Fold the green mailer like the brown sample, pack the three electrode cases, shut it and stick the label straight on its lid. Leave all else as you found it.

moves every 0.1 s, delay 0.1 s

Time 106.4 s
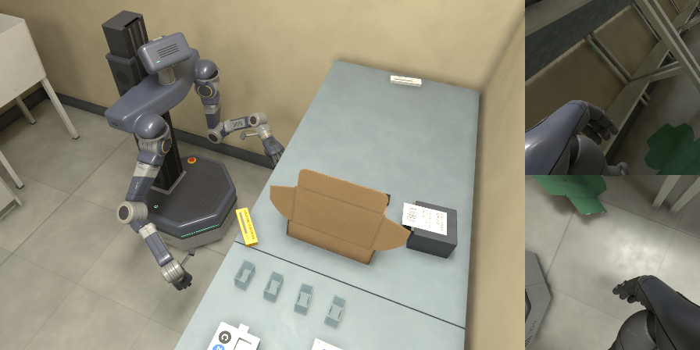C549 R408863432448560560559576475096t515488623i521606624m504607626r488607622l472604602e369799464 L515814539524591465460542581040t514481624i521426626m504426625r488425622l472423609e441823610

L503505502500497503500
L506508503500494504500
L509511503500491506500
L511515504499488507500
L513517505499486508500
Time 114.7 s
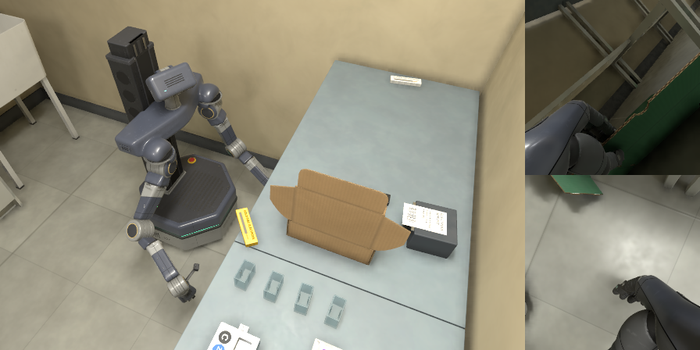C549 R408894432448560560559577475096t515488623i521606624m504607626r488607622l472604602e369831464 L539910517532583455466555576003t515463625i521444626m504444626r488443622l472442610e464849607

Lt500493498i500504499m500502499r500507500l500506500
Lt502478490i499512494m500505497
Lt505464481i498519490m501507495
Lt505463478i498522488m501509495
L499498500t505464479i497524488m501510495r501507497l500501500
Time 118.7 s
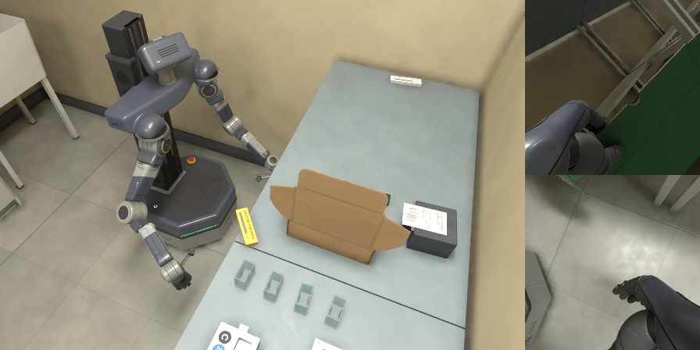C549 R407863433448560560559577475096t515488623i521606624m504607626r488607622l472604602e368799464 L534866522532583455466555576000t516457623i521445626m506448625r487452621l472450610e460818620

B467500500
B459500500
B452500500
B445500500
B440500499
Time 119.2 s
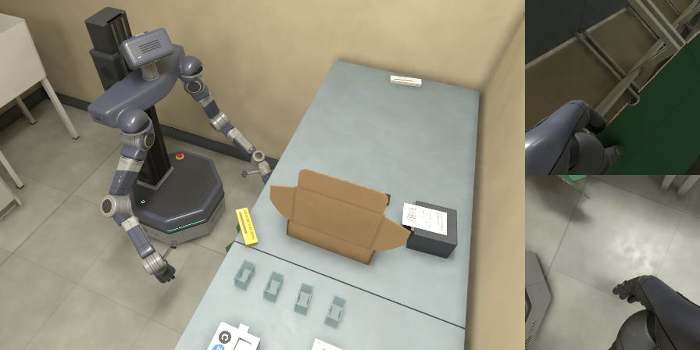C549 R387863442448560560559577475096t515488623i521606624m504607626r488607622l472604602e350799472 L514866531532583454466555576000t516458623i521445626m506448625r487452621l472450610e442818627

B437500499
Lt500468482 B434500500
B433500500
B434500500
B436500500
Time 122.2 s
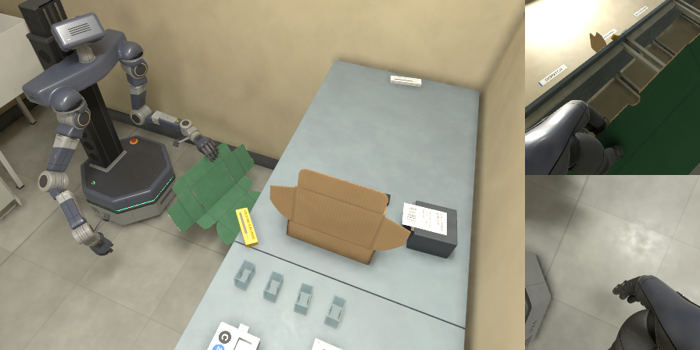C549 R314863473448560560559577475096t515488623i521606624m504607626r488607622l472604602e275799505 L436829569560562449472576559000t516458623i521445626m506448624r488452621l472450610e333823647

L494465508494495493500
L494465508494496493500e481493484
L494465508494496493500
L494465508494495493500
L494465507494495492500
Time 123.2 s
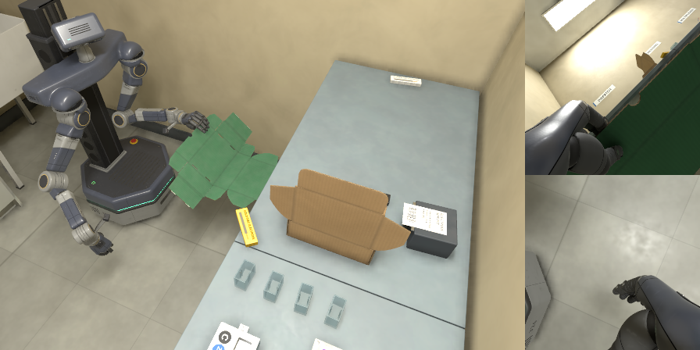C549 R314863473448560560559577475096t515488623i521606624m504607626r488607622l472604602e275799505 L430787577583530453487592537000t516458623i521445626m506448625r488452621l472450610e314815630

L494467507494496493500e495496493
L497479505496498496500e497497495
Le499499497
hold
L500500501499500499500
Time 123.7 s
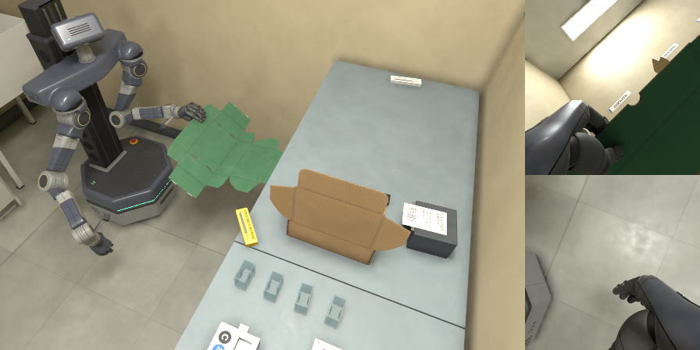C549 R314863473448560560559577475096t515488623i521606624m504607626r488607622l472604602e275799505 L428778579586523455491594532000t516458623i521445626m506448625r488452621l472450610e312814629

hold
hold
hold
R500497500 L499497501
R500494500e500495500 L499494501e500496501
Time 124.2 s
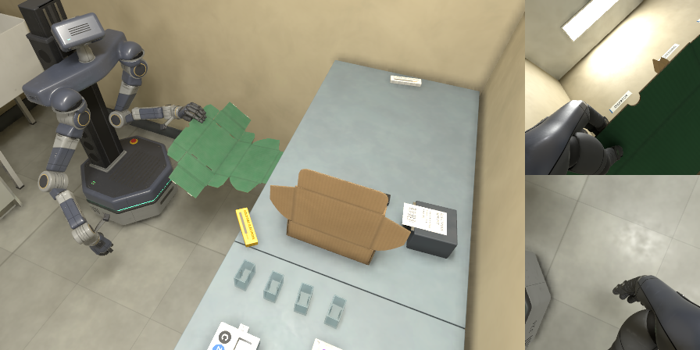C549 R314863474448560560559577475096t515488623i521606624m504607626r488607622l472604602e275799505 L428778579587523455492595532000t516458623i521445626m506448625r488452621l472450610e312813628

R500491501e500491500 L500491501e500491501
R500489501e501488500 L500488502e500487500
R500486501e501486500 L500485501t498468483i497528484m499509495e500485499
R500482500e500483500 L500482501e500482499
R499479500e500480500 L500479501e500480499
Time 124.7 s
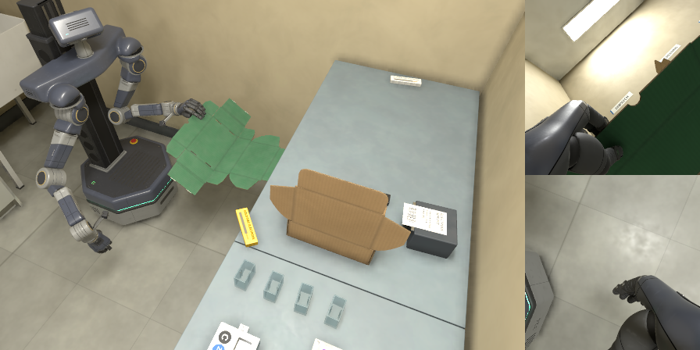C549 R314855473448560560559576475096t515488623i521606624m504607626r488607622l472604602e275792505 L428771579587522455492595532000t516458624i522446626m504448625r488451622l472449610e312806629

R499477501e500479500 L499477501i497527485m500507497e501480500
R500474501e499479500 L499474501e503482502
R500474501e499479499 L500474501e503483502
R500478500e500480499 L500477501m501506497r502509495e501481500
R500481500e501481500 L500480501e500480499
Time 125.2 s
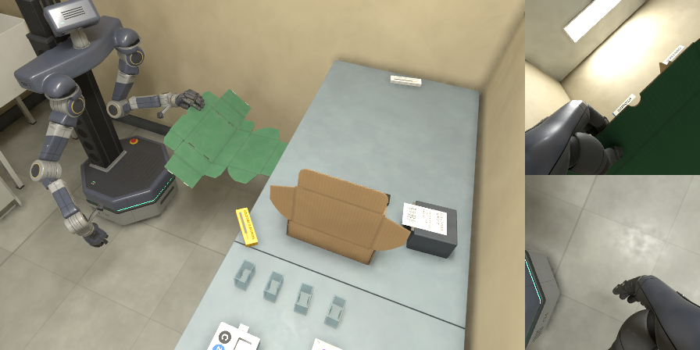C549 R314843474448560560559577474096t515488623i521606624m504607626r488607622l472604602e274783505 L428759579587522455492595532000t515458624i521446626m503448625r488451622l472449610e313798630

R500481501e501481500 L500480501e499480499
R500480501e500480500 L499480501r500507496e500480499
R500479501e500480500 L499479502e500481500
R499480500e500480500 L500479502e500480500
R499479500e500480500 L500479501i497528484r502510495l501502499e500479499
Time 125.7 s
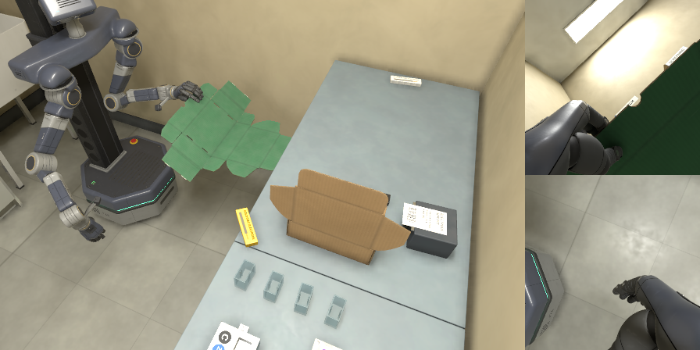C549 R314831473448560560559576474096t515488623i521606624m504607626r488607622l472604602e275769505 L428747579587522455492595532000t515458623i521446626m503448625r487451622l472449610e313785630

R500480501e501480500 L500480501e500479499
R500479501e500480500 L499479501e500480500
R500479501e500480500 L499479501e500480500
R500480501e500480500 L500479501e500480499
R500479501e500480500 L500478501e501480499
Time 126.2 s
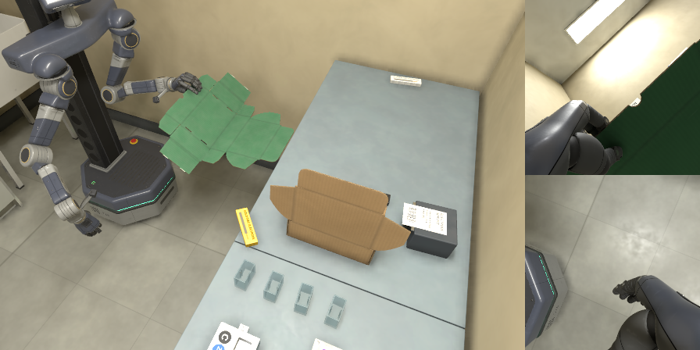C549 R314821473448560560559576474096t515488623i521606624m504607626r488607622l472604602e275761505 L428737579587523455492595532000t515458624i522446626m503448625r487451622l472450609e313776630

R500479501e500480500 L499478501e500480499
R499479500e500480499 L499479502e500480499
R499480500e500480500 L500480502e500481500
R500480501e501480500 L500480501e500480500
R500480501e501480500 L500480501e499479499
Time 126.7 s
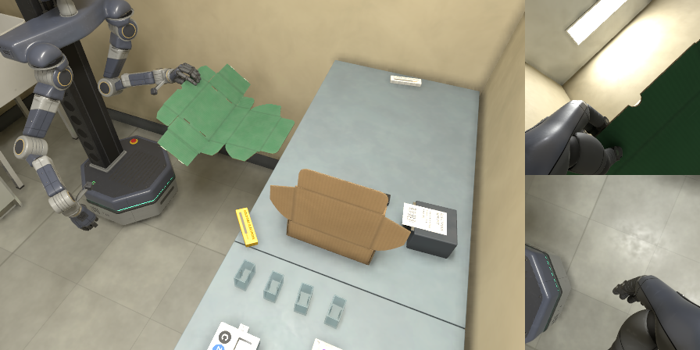C549 R314810473448560560559576474096t515488623i521606624m504607626r488607622l472604602e274749505 L428725579587522455492595532000t515458624i522446626m503448625r487451622l472450609e313765630

R500479501e500480500 L500478501e500479499
R500479501e500479500 L499478501e500479499
R500478501e500479500 L499478502t499468483i497528484m501507496r503510494l500501500e500480500
R499479501e500480500 L500479502e500480499
R499480501e501480500 L500480501e500479498
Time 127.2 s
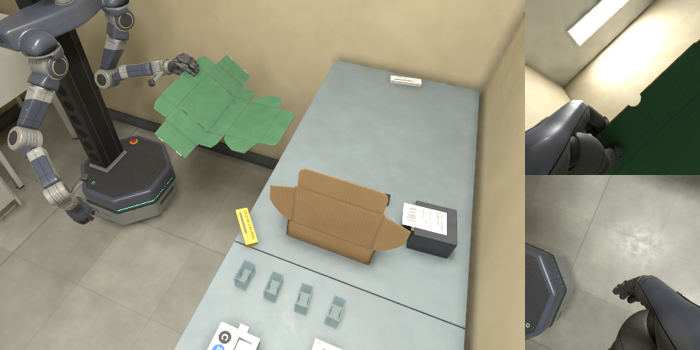C549 R314799473448560560559576475096t515488623i521606624m504607626r488607622l472604602e275738505 L428714579587523455492595532000t515458624i521446626m503448625r488451622l472450609e313753630

R500480501e501479499 L499479501r500506496e499479499
R500478500e500479499 L499478502e500480500
R500478501e500480500 L500478502e501481500
R500479501e500480500 L500479501e501480499
R499480501e501480500 L500480501e500479499
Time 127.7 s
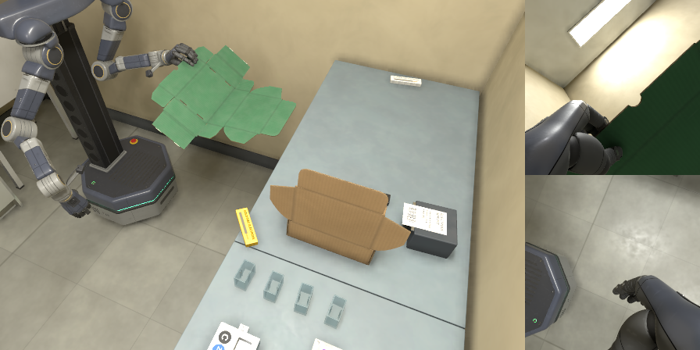C549 R314786473448560560559576474096t515488623i521606624m504607626r488607622l472604602e275724505 L428702579587523455492595532000t515458624i521446626m503448625r488451621l472450610e313740630

R499479501e501479500 L499479501e500479499
R500479501e500479500 L499478502e500479499
R500479501e500479499 L499478502e500479499
R500479501e501480500 L500479502e500480499
R500478501e500480500 L500478501e501480500
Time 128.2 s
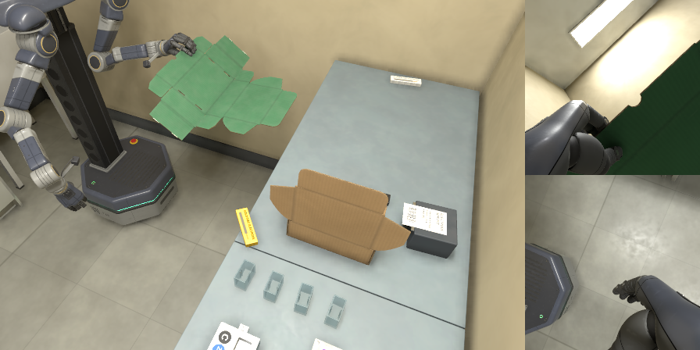C549 R314775473448560560559577474096t515488623i521606624m504607626r488607622l472604602e275713505 L428690579587523455492595532000t515458624i521446626m503448625r488450621l472450610e313728630

R500479501e500479500 L499479501e500480499
R499480501e500480499 L499480502e499480499
R499482501e501481500 L500481502e499480498
R499485501e502481500 L500484501e497478496
R500488501e502485500 L499488501e497481496
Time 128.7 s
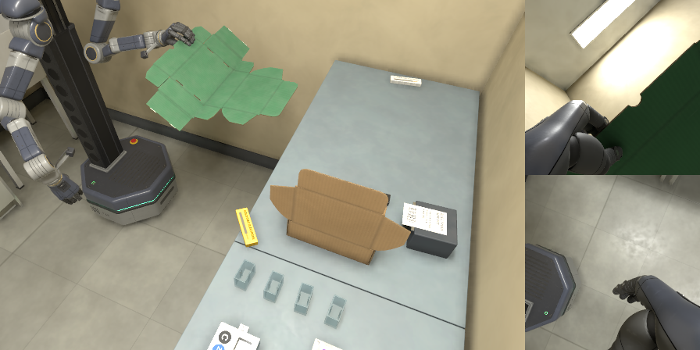C549 R314766473448560560559576474096t515488623i521606624m504607626r488607622l472604602e275704505 L428681579587522455492595532000t515458624i521446626m503448625r488450621l472450610e313719629

R500491501e501490500 L499491502e498489498
R500494501e500495500 L500494502t500469483i497529483r501507496l502501499e500496499
Le501499500
hold
hold
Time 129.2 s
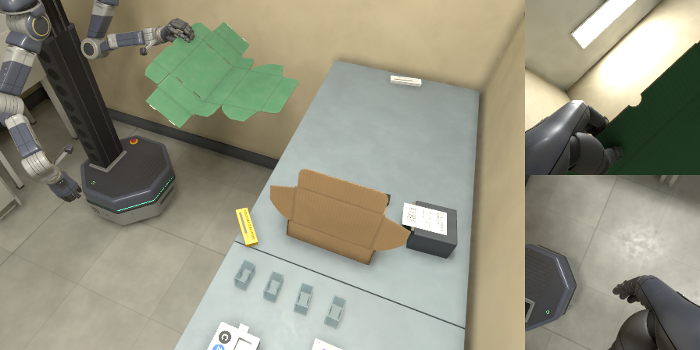C549 R314763473448560560559577475096t515488623i521606624m504607626r488607622l472604602e275699505 L429678579587523455492595532000t515458623i521446626m503448625r488451621l472450609e312713629

hold
L499499502e507508516
Le513513529
Le514511529
Le513508524
